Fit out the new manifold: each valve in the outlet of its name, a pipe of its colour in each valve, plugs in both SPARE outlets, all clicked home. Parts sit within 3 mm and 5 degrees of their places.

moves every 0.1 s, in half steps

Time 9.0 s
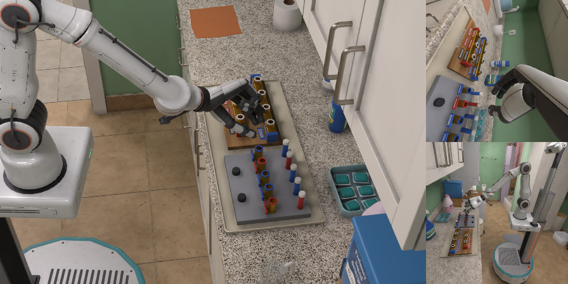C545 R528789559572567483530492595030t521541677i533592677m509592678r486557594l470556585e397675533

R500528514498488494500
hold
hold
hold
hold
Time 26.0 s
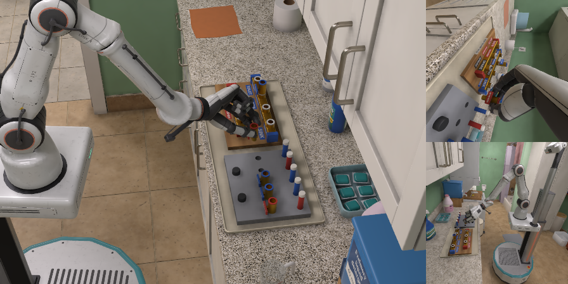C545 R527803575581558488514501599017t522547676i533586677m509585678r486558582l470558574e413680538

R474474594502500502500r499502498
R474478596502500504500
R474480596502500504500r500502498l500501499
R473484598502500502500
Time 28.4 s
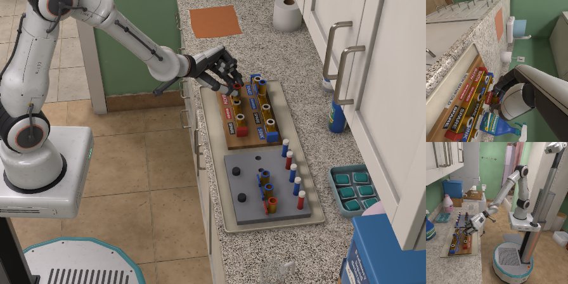C545 R517803616578561489514500599017t521547676i534586678m509586678r486561579l469560572e409681553

R496504496
R496510496
R498512498
R498508498
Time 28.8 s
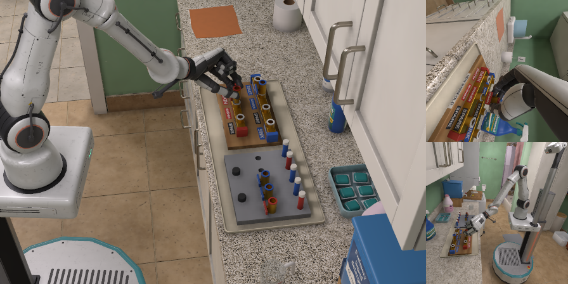C545 R517805616578561489514500599017t521547676i534586678m509586678r486561579l469560572e410682553

R498502498500502500500
hold
hold
R500506498498502500500t501525491i498489496m499488495
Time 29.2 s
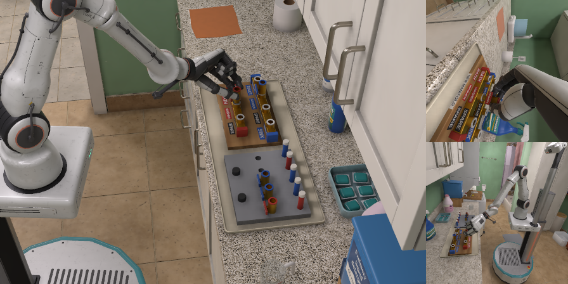C545 R516805616578561488515500599017t521547676i534586678m509586678r486561579l469560572e410682554

R500516498498504502500t502527490i498487496m499486494
R496526500500506502500t502529489i498485495m499485493
R492530500500506500500
R490538498500512500500m499485494
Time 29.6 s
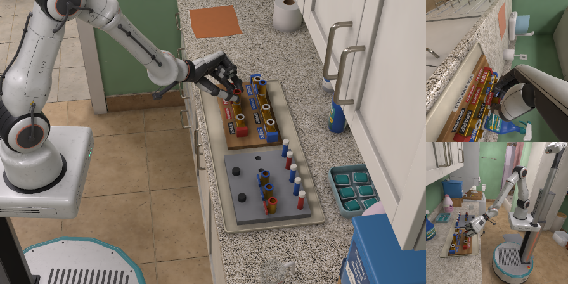C545 R516809616578561485519500598016t517547676i534584677m508586678r486561579l469560572e412684556

R490546498498518502500
R490542496498514504500t510530490i497488496m500484493
R494534492498508504500
R498514492498502506500
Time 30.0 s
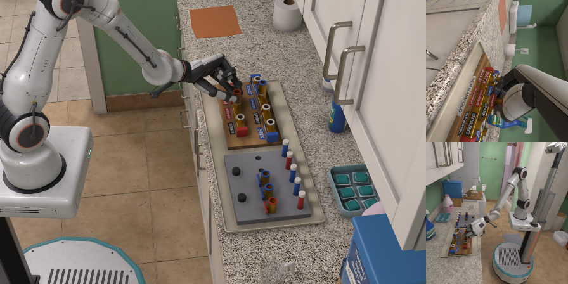C545 R516811616577560478528499596015t508547675i533582676m508586678r486561579l469560572e413685560

R500496492498498506500
R502488492498496504500
R500484494498496500500
R500486494
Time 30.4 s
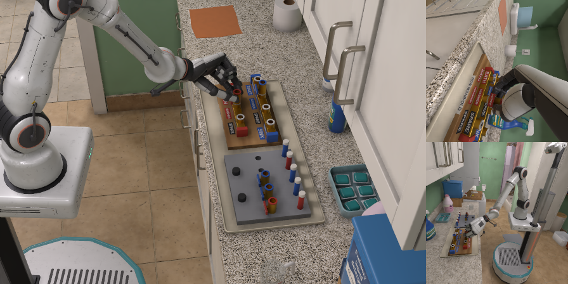C545 R516810616575562479526502597016t513548675i534584677m509587679r486561579l469560572e412684558

R500488496t509529490i497486495
hold
R500490496500500498500
hold
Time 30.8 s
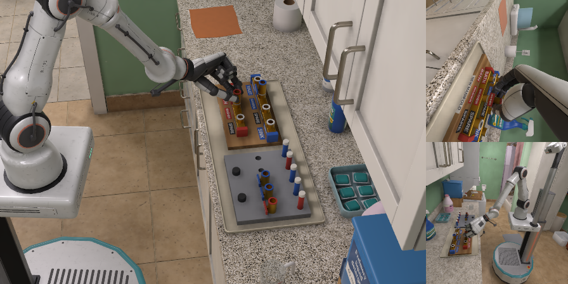C545 R516810616575563479525502597016t513548675i534584677m509587679r486561579l469560572e412684558

hold
R500492498t505521493i498489496m499487494
R500494498t502507498i499496499m500495498
Rt500499500i500501500m500501500
Ri500502500m500501500
R500496496t500499500i500502500m500502500
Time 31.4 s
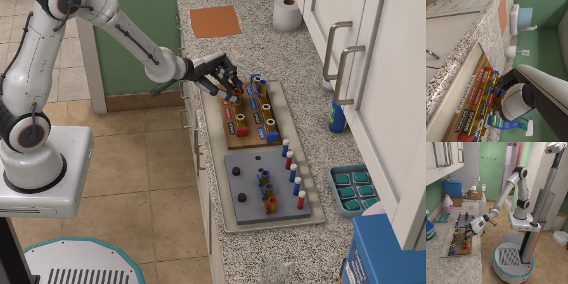C545 R516810616575562479525502597020t513546676i535587678m509589679r486561579l469560572e412684558

Rt500498500i500502500m500502500
Rt502495500i499505500m500505499r500499502l500499502
R498496498t505495500i499506500m500503499
R494482500t506497500r500497508l500498505
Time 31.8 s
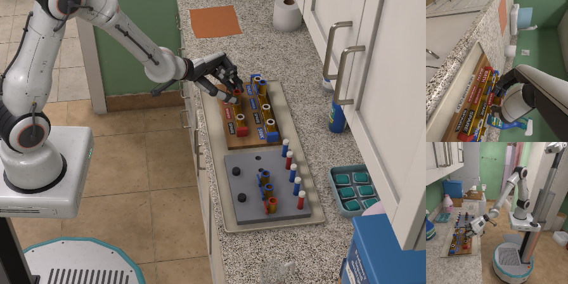C545 R516809616576562479525502597030t517541676i534593678m509593678r486559581l468559574e412684558

R490462498502500500500t505499501i500501501r500498506l501497508
R492438482502498500500t503500501m500499500l501499505
R498428462500496500500r500500503l501501504
R510442434500494500500t501500500r500500503l501500502
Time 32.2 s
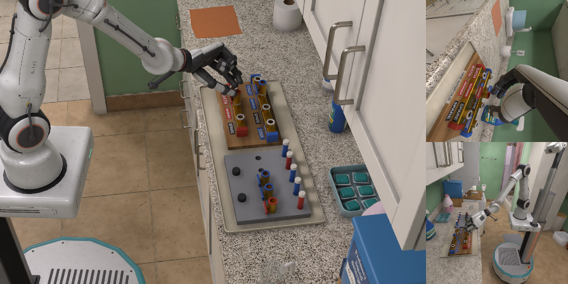C545 R515796611577562482523501597030t521541677i534593679m509592678r486558588l469557581e404679551

R518468412500494498500r500500503l500500502
R523490396500494498500r500500503l500499502
R525500392500494498500r500500503
R527508386498494496500r500500503l501499501
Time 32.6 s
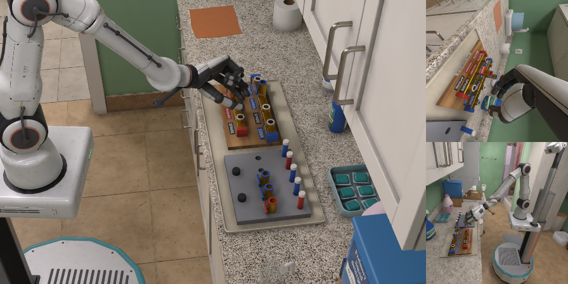C545 R521794589579560486517500598030t521541677i534593679m509592678r486557592l469556584e401677542

R525514390498494496500l501499501
R523518394500496496500
R521520394500498498500
R523524394498498496500
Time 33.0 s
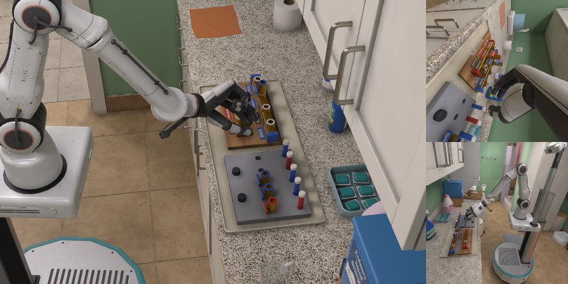C545 R525798567581558490513499599030t521541677i534593679m509592678r486557594l470555584e406678536

R525526394
R525532396
R523534404498502498500
R518538422
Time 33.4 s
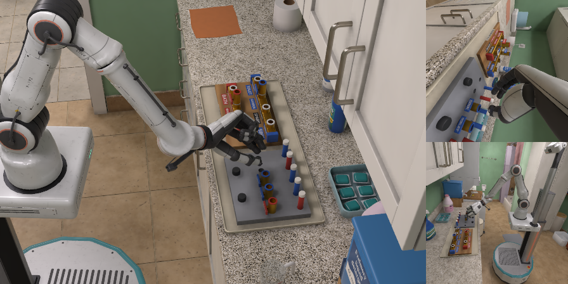C545 R531806545582557490512500599030t521541677i534593679m509592678r486557594l470555584e415682528

R514536446500500498500
R508526472
R502514490
R500504500
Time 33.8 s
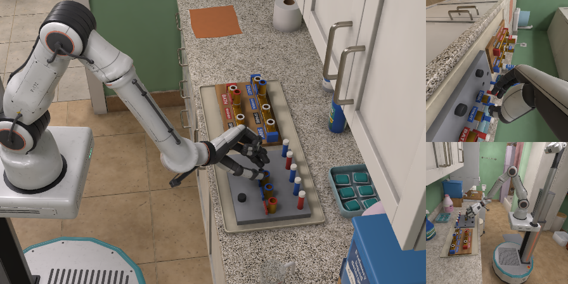C545 R532811540582556490512499599030t521541677i534593679m509592678r486557594l470555584e422685524

R498500500498502500500
hold
hold
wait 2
R498498502
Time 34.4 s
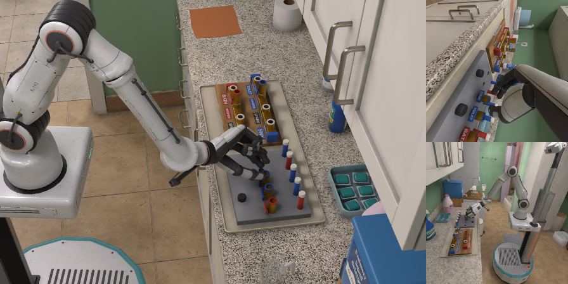C545 R532811540582556489513500599030t521541677i534593679m509592678r486557594l470555584e422685524

hold
hold
R498498500
hold
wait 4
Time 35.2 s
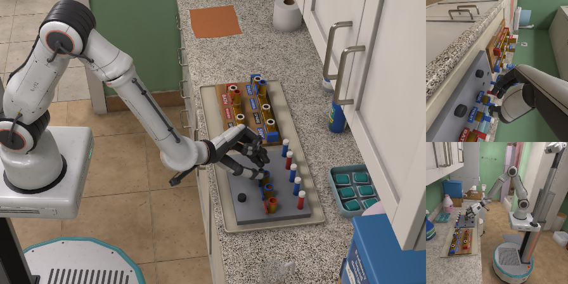C545 R533811541582556489513500599030t521541677i534593679m509592678r486557594l470555584e422685524

R502512500
R506524500t500502500i500497499m500498499
R506532498t501505499i500496499m499497499r500500499
R506530498t500502500i500497500m500497500r500499500
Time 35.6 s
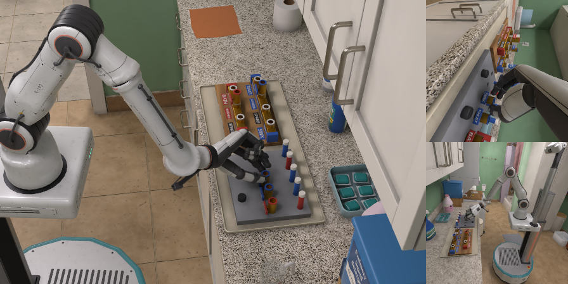C545 R534817540582557489513500599024t522544676i534589678m509590677r486557593l470555584e426688524

R504524498t500503500i500496500m500496500
R502512498i500496500m500496500r500500501
Rt500504500i500495500m500495500
Rt500501500i500499500m500499500
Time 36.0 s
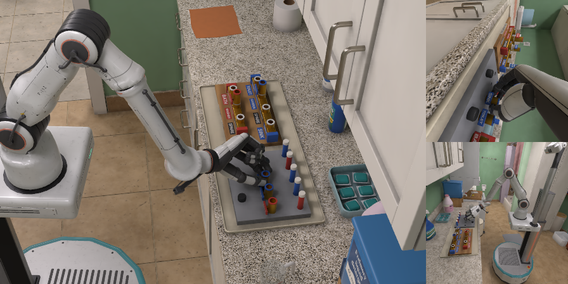C545 R535819540582556489513500599020t521544677i534586678m509587678r486557594l470555584e430690523

Rt501509498i499496499m500496498r500500498l500500498
R498500500t502518494i498493497m499492496r500500496l501500496
R498496500t503523492i498490496m499490495r500500496l501501496
R498484500r500500496l501501496
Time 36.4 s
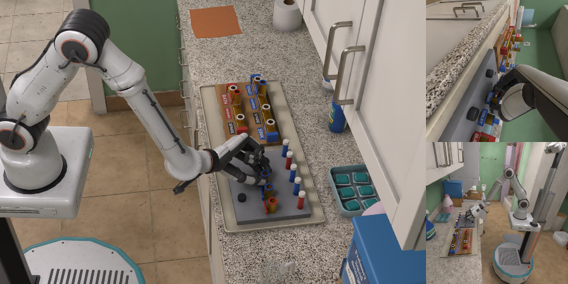C545 R535819540582557489513500599017t522547676i533586678m509586677r486557590l470556580e429690523

R498466504i498488496m500489495r500500496l501501496
R502446524t501521494m500489496r500500496
R504438550r500501496l500501497
R508444574500500502500r499501496l500501497
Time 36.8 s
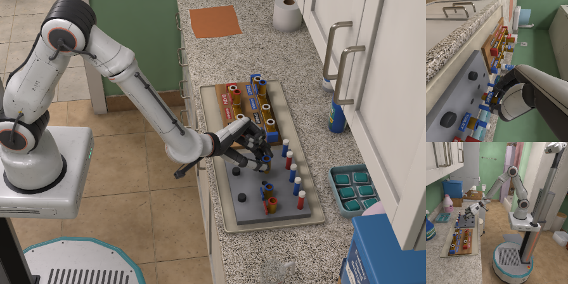C545 R536808548582557489513500599017t522547676i533585678m509586677r486557585l470557576e422685527

R510454586
R511462594502500502500t502522493r499501497l500501497
R511468598502500504500
R511474598502500504500r500502498l500501498
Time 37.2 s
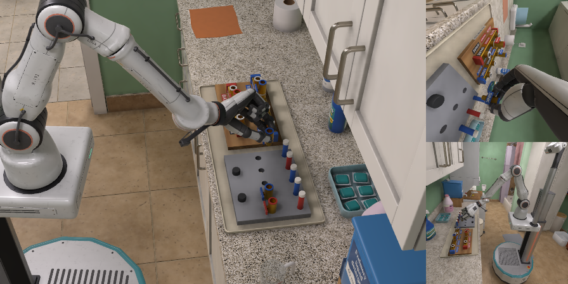C545 R539801569580559489514500599017t522547676i533586678m509586678r486558581l469559573e418682535

R509476598502500502500
R510484596502500502500
R510494592t501522493r499502499
R508508570
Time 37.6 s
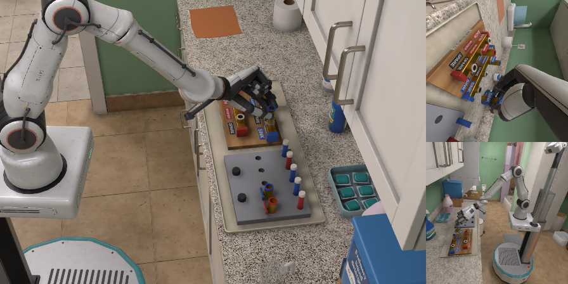C545 R541799589578561488515500599017t521547676i533585678m509586678r486560580l469559572e418683543

R504516544500498500500
R502514518
R500510502
hold
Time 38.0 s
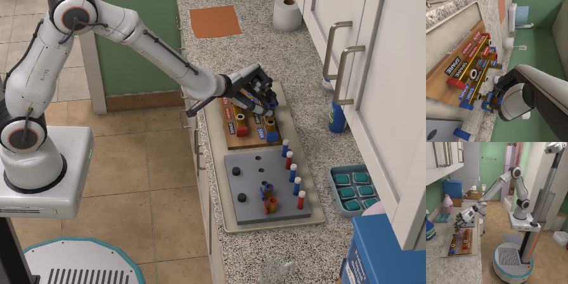C545 R542802593578561488514501599017t521547676i533585678m509586678r485561580l469559572e421685546

R496500496
R496498498
hold
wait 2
R498498496
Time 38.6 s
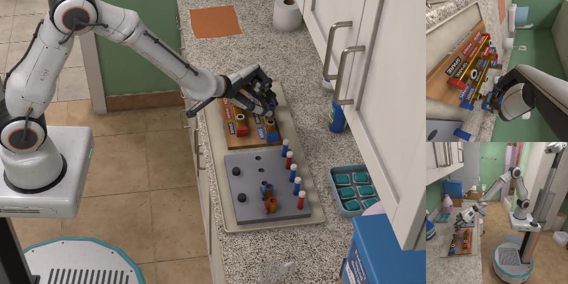C545 R542803593578561489514500599017t521547676i533585678m509586678r485561580l469559572e421685546

hold
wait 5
R496500496
R496504496
R498510496
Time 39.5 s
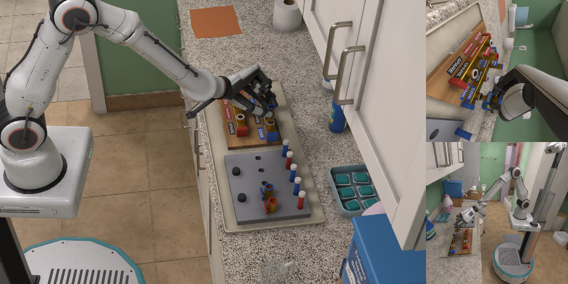C545 R542803593578561489514500599017t521547676i533585678m509586678r485561580l469559572e422686546

R498512498
R498508498i499489497
hold
hold
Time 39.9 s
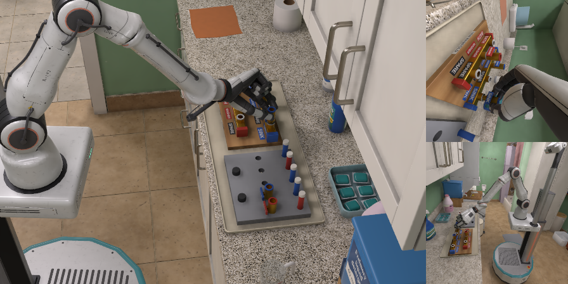C545 R542806593578561489514500599017t521547676i534585678m509586678r485561580l469559572e423687546

hold
R496506498498500500500t502527490i497487495m499487494
R496516500496500498500t502529490i497486495m499486494
R494526500496502498500t502530489i497485495m499485494
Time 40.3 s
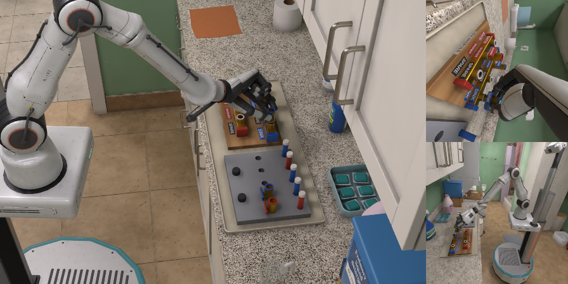C545 R542807593579561488514502599017t521547676i534585678m509586678r485561580l469559572e424687547

R492532498498506500500
R490536498500514502500
R488546498500518502500
R488544498498514502500
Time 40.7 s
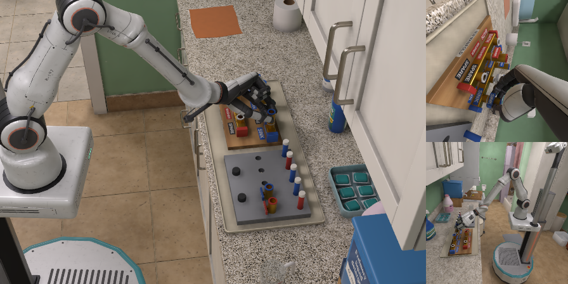C545 R541811593579559482522501598016t512547675i533584677m509586678r485561580l469559572e425689550

R492536496498508504500
R496514494498502506500
R500494494498498506500
R502488494498496504500
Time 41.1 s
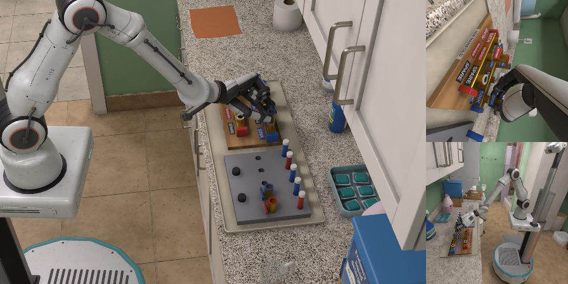C545 R541811593577560479524502597016t510547675i533583677m509587679r485561580l469559572e425688550

R500484494500496500500
hold
R500488496
Rt509529490i497485495
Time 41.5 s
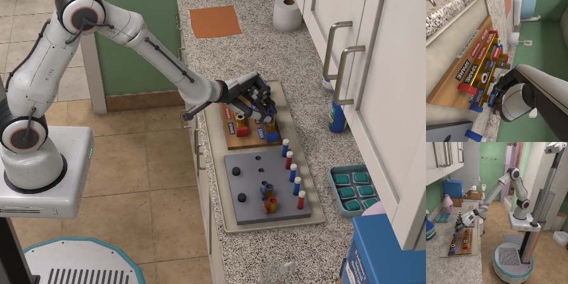C545 R541810593577561481522503598016t513548675i534584678m510587679r485561580l469559572e424688549

hold
Rt507522493i498489496m499487494
R500492498t502507498i499496498m500495498
Rt500499500i500501500m500501500
R500494498t500499500i500501500
Rt500498500i500501500m500501500
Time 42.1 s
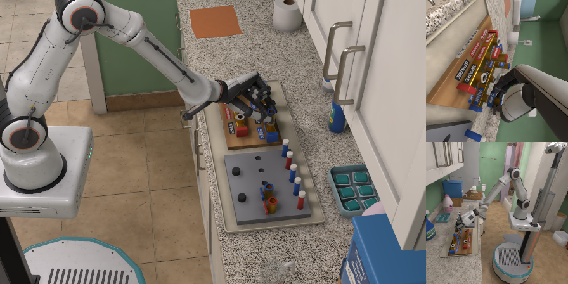C545 R541810593577560481522503597020t513546675i534586678m510589680r485561580l469559572e424688549

R500496498500500500500t500498500i500502500m500502500
Rt502495500i499505500m500505499r500499502l500499502
R498498498t505496501i499506500m499504499r500498506
Rt506497501i500504500m499501499r500499505l501497507
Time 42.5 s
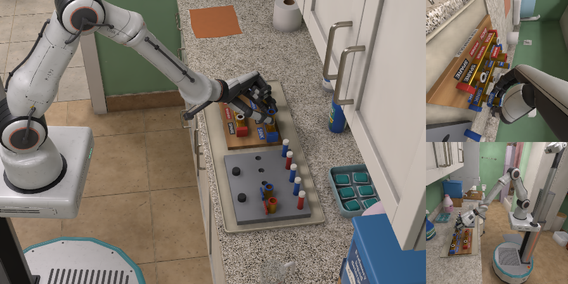C545 R541810593577560481522503597029t515541676i533591678m510594679r485559582l468558574e424688549

Rt505499501i500501500r501498509l500499505
Rt505500500l501497505
R496500498t505501500r500499506l502498504
Rt506501500l502499504
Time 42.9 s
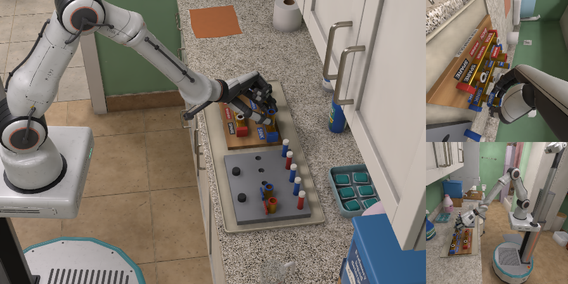C545 R541810593578560481522503597032t518540676i533592678m509593678r486557592l470555581e424688549

Rt506502500r500500502
Rt506502500r500500501l500501502
Rt506503500
R494490500t506503500
R488474502l500500501
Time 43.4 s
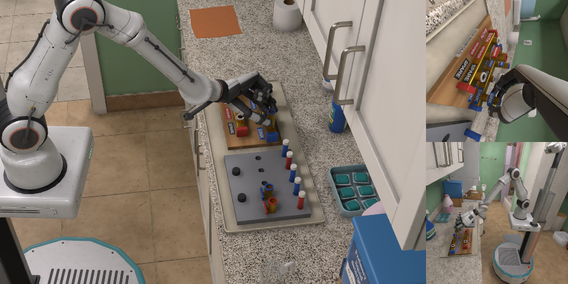C545 R541809593577560481522503597033t522538677i533592678m509593678r486557594l470555584e424688549

R486450494t504504500
R486428478502496500500t502504499
R488430446502494500500t497500500
R488456414500494498500t496499500
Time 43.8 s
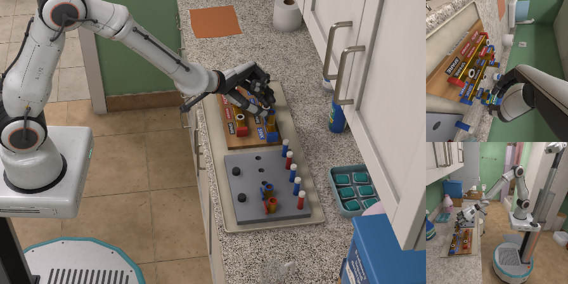C545 R538797588578560483519502598029t525542677i533592678m509593678r486557594l470555585e414682544

R491482394500494498500
R491500386500494498500
R491510388502496498500t499499500
R491518388502496498500
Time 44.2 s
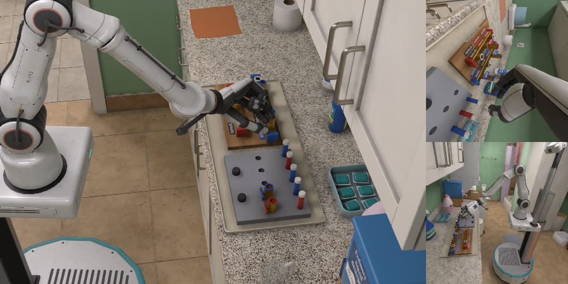C545 R536795566580558488515501599030t522541677i533592678m509593678r486557594l470555585e411680535

R491524388500496498500
R491528392500498496500
R489534394
R491540398
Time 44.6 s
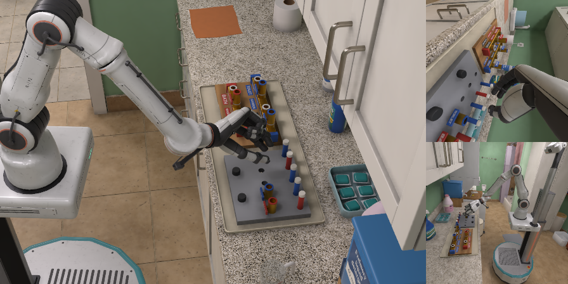C545 R535801543582557491512499599030t521541677i533592678m509593678r486557594l470555585e416682526

R492542412
R496542436
R498534462498502498500
R500520484
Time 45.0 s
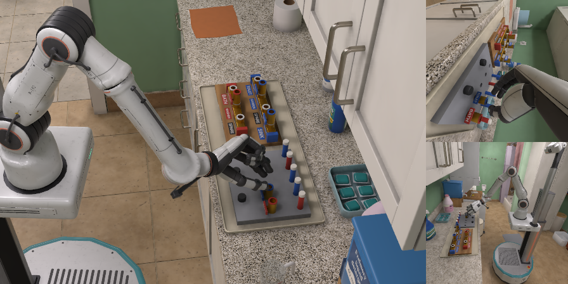C545 R534810529582556491512500599030t521541677i533592678m509593678r486557594l470555585e423686519

R500508496
hold
hold
hold
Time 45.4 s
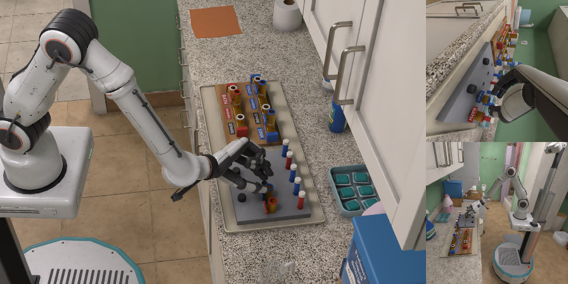C545 R534811528582556490512500599030t521541677i533592678m509593678r486557594l470555585e424687519

hold
R498500500
hold
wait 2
R500510500
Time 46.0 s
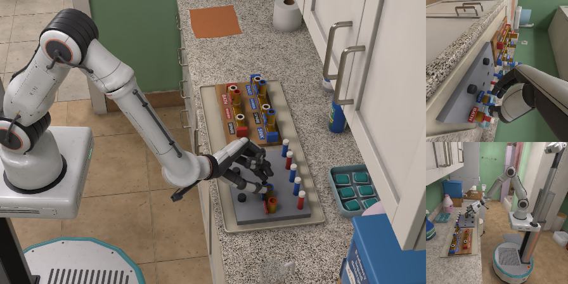C545 R534812528582556490512500599030t521541677i533592678m509593678r486557594l470555585e424687519

R504522500t500502500i500498500m500497500
R506532500t501506499m500497499r500500499l500500499
R508530500t500502500m500498500r500499500l501500500
R504522500t500504500i500495500m500495500r500500501
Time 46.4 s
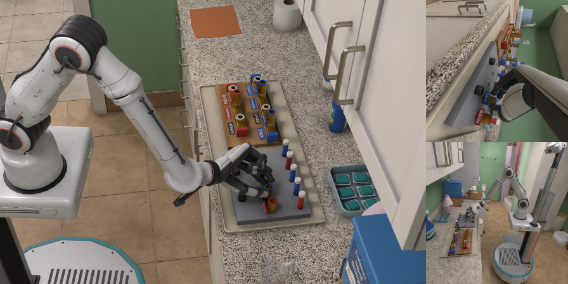C545 R536818528582556490512500599024t522544676i533590678m509590678r486557593l470555584e429691517

R500512500r500500501
R498504500t500504500i500495500m500495500
Rt500499500i500498500m500500499
Rt501509498i500496499m500495498r500500498l500500499
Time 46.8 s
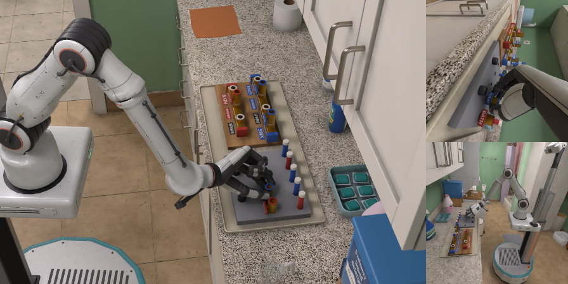C545 R536819528582556490512500599021t521544677i534586678m509587678r486557594l470555585e430692517

Rt502518494i499493497m500491496r500500496l500500496
R498496498t503525492i498490496m499488495r500500496l501500496
R498482500r500500496l501501496
R498464504m499488495r500500496l501501496
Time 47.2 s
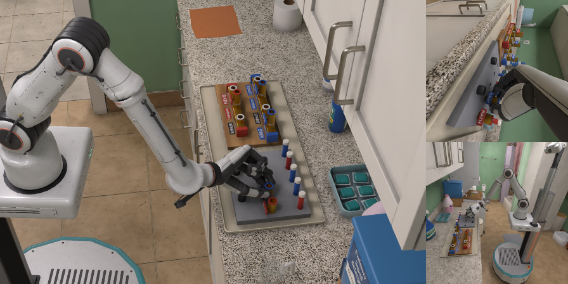C545 R536817528582556490512500599017t521547676i533585678m508586678r486557589l471556580e429691517

R498444526t503520494m500489496r500500496
R498436554t503523493i499489497r500501496l500501497
R498440578500500502500r500501496l500501497
R498452588m499489495r499501496l500501497
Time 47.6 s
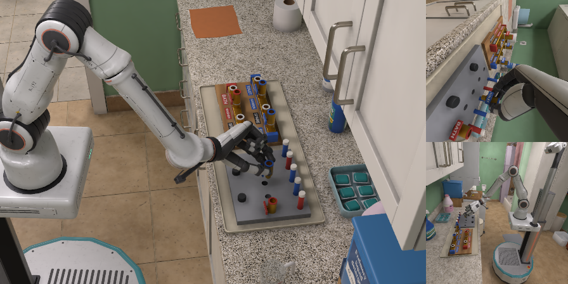C545 R536805541582557489513500599017t522547676i534585678m509586678r487558584l470557575e421684524

R497458594r499501496l500501497
R495460598502500500500
R495464598t502523492r500502498l500501498
R495468598
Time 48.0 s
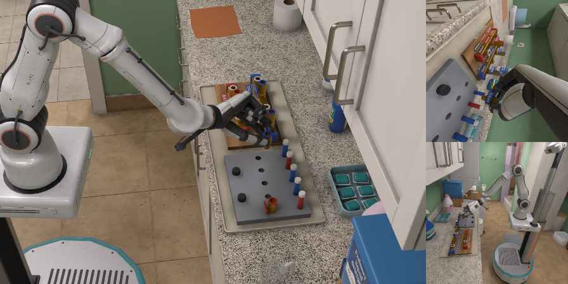C545 R536798562581557489513500599017t522547676i534585678m509586678r486559580l469559572e414681533

R495470600502498500500
R495472600502498502500r499502499l500501500
R495474600
R495476600500500502500
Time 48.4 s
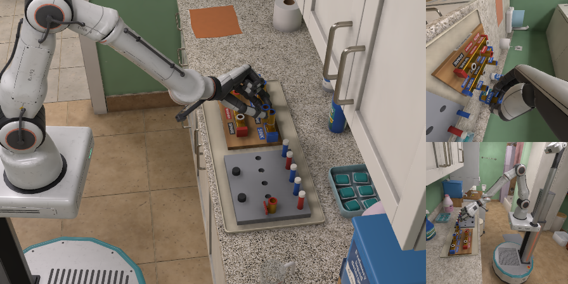C545 R535793584580559489514500599017t522547676i534585678m509586678r485561579l469560572e410679539

R495480602
R497482600502498500500
R497486600502498500500
R495486602502498500500
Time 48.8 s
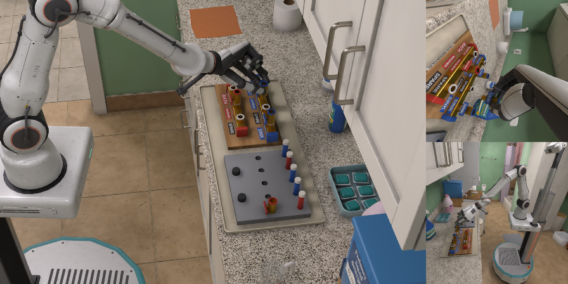C545 R535789607579560488514501599017t522547676i534585678m509586678r485561579l469560572e410680546

R495490602
R495496602502498500500
R497504600502500502500
R497510600
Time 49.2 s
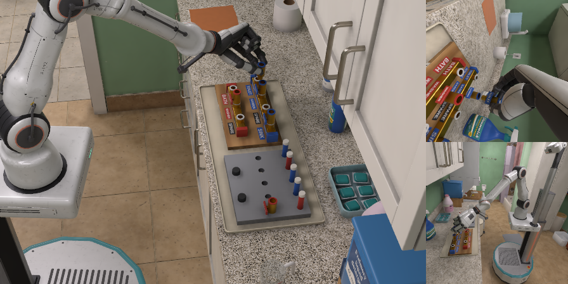C545 R535790629578561488514501599017t522547676i534585678m509586678r485561579l469560572e414684555

R496526594
R496542580
R498548552
R500544526
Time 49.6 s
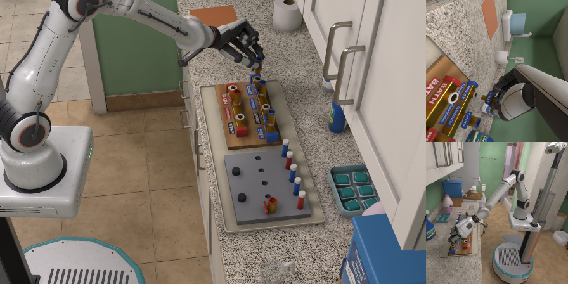C545 R534799645578561488514501599017t522547676i534585678m509586678r485561579l469560572e419691566

R500532506
R500516500
hold
R498498496
